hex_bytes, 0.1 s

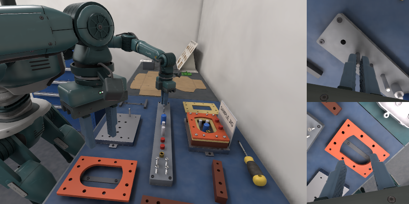R -100 214 273, 0 100 0, -66 0 -75, 40. L 68 346 720, 1 100 1, 43 0 -90, 8. Base. Camera 1202, 2 43 90, 100 -4 0

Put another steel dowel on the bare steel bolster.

800800800800800800A2B800800800800800800FFF800800800
